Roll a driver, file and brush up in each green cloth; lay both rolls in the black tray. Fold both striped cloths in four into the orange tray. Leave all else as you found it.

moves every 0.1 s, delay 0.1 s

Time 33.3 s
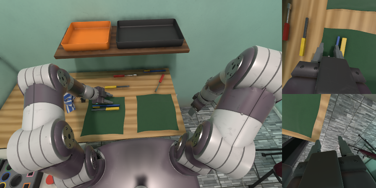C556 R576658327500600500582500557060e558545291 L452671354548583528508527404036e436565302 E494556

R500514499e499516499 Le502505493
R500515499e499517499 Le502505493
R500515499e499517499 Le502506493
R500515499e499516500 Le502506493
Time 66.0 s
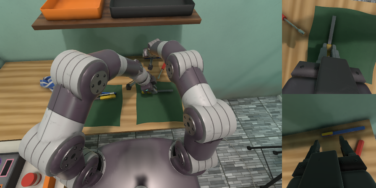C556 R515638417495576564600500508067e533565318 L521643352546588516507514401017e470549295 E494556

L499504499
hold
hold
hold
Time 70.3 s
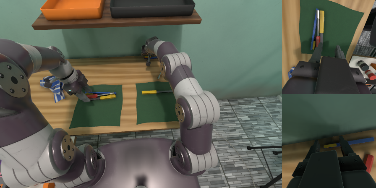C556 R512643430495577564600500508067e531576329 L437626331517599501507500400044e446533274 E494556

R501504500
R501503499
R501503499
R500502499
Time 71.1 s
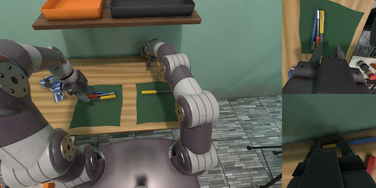C556 R513645431495577564600500508064e530577330 L437626332517599501507500400044e446533275 E494556

hold
R500500500500500500497
hold
R500500499500500500497
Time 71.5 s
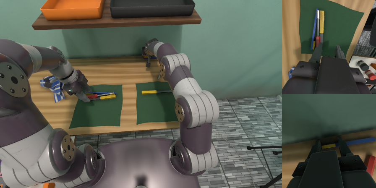C556 R513645431496577564600499508058e530577330 L437626332517599501507500400044e445533275 E494556

hold
R501500499499500500497
hold
R501500499500500500497
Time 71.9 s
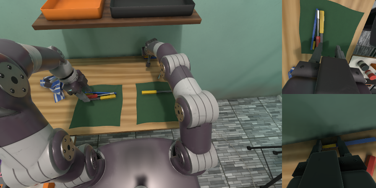C556 R513645431496577564600499508052e530577330 L437626332517599501507500400044e446533275 E494556

hold
R501500499500500500496
hold
R501500499500500500497
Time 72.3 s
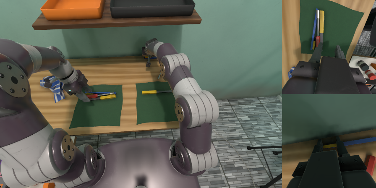C556 R513645431495577564600499508045e530577330 L437626332517599501507500400044e446533275 E494556

hold
hold
hold
R500500499500500500497
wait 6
R501497499
R501494498
R500491498
R500491496
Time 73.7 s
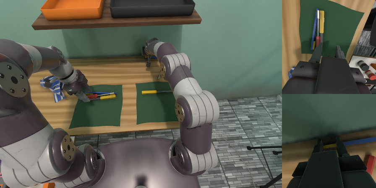C556 R513644430495577564600499508045e530576329 L437626331517599501507500400044e446533274 E494556

R501490490
R501488484
R501487482
R502488483
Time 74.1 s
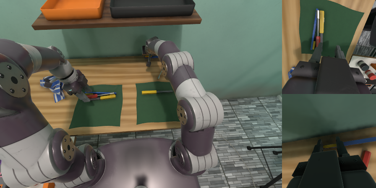C556 R513639425495577564600500508045e531570324 L437626331517599501507500400044e446533274 E494556

R502493489
hold
hold
R500499500
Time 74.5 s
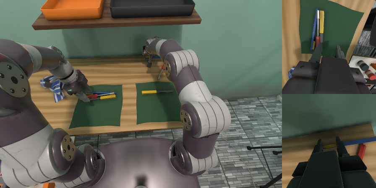C556 R513637422495577564600500508045e532568322 L437626332517599501507500400044e445533275 E494556

hold
hold
R499495485498500500500
R498492471496501500500
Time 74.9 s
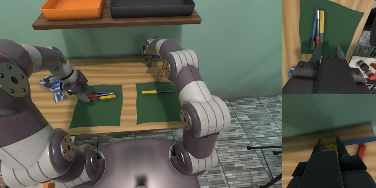C556 R513637419495578563600500508045e532566320 L437626331517599501507500400044e445533274 E494556

R498490466496501500500
R498491466495500500500
R498495466494500500500
R498499465493500500500
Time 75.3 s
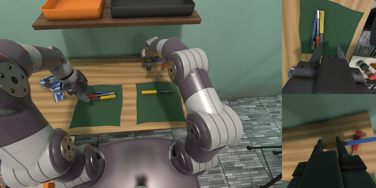C556 R512633405496582558600500507045e532558310 L437626332517598501507500400044e445533275 E494556

R498500463492500500500
R498500463492500500500
R499500463493499499500
R499501463493499499500
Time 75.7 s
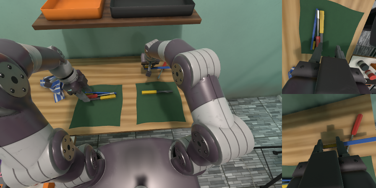C556 R512634389496587549600500507045e534553302 L437626332517598501507500400044e445533275 E494556

R498500463492500500500
R498500463492500500500
R498501463494500499500e502488483 Le500501500
R498501463494500499500e502485484 Le500501500
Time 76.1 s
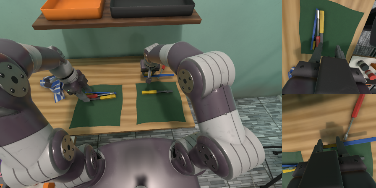C556 R511634373497592540600500507045e535548293 L437626332517598501507500400044e445534275 E494556

R498501464494500500500e502484485 L500499499e500500499
R498501464495500500500
R498501463495500500500e502486485 Le500500499
R498502465495500500500e502485488 Le500500499
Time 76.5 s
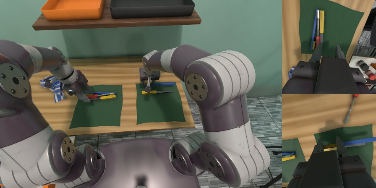C556 R510635358497594533600500507045e536542286 L437626332517598501507500400044e445534275 E494556

R499504476
R500506488
R500508493
R500507494499500500500
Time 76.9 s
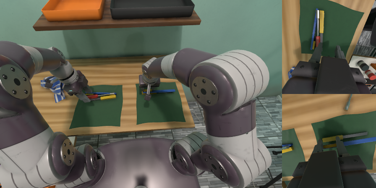C556 R510638351497595531600500507045e536541284 L437627332517599501507500400044e445535275 E494556

R500504496
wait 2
R501499499
hold
R501502500
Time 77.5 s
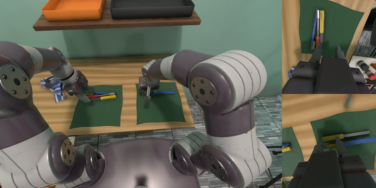C556 R510640350497595530600500507045e536541284 L437627332517599501507500400044e445535275 E494556

R501505500
R501507500e497500505
R500506501
R501506501
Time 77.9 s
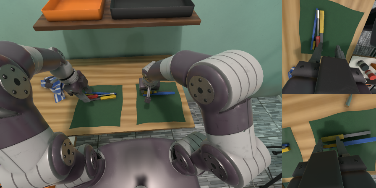C556 R510643350497595530600500507045e535542286 L437627332517599501507500400044e445535275 E494556

R501506500501499499500
hold
R500500499500500500500
hold
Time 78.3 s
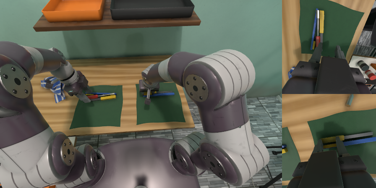C556 R510645350498595531600500508045e535543287 L437627332517599501507500400044e445535275 E494556

hold
R501499500500500500511
hold
R500500499
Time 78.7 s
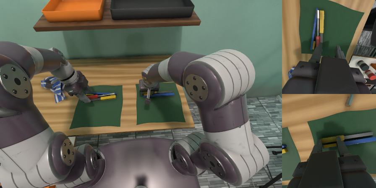C556 R510645351498595531600500508056e535543287 L437627332517599501507500400044e445535275 E494556

hold
hold
hold
R501499499500500500504
hold
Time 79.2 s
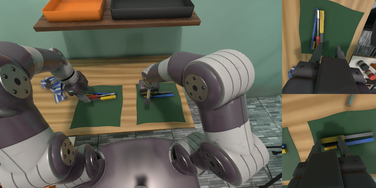C556 R510645350498595531600500508056e535543287 L437627332517599501507500400044e445535275 E494556

R500499500
hold
hold
hold
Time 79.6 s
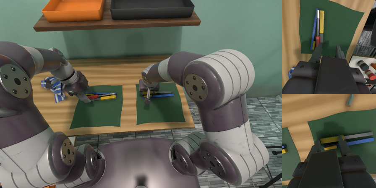C556 R510645351498595531600500508060e535543287 L437627332517599501507500400044e445535275 E494556

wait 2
R501492499
R501485499500500500497
R500482499
R502483502501501500497
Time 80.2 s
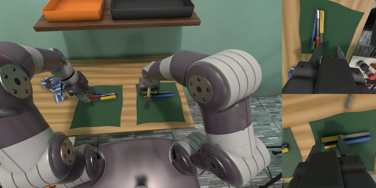C556 R510640350498595531600500508057e536541285 L437627332517599501507500400044e445535275 E494556

R510490515502505500500
R519497527503509500497
R523499533505511500500
R524499534505512499497
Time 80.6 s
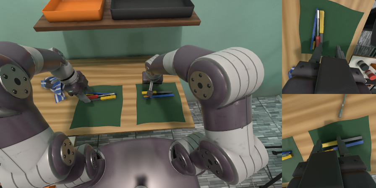C556 R517637361501594535600500496051e537542288 L437627332517599501507500400044e445535275 E494556

R524500533505512499500
R523500533505511499500
R520501533505510499500
R517503533505509499500
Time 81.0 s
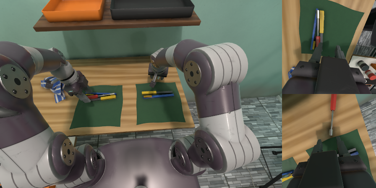C556 R526638376508591540598500480048e537545297 L437627332517599501507500400044e445535275 E494556

R516505532504508499500
R516505532504508499497
R515504532504508498500
R515504532504508498500
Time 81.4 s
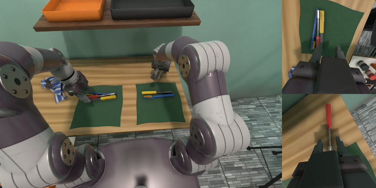C556 R533640390515589543595499468045e536551308 L437627332517599501507500400044e445535275 E494556

R515504531505508499500
R514504529505507499500
R509502518503505499500
hold
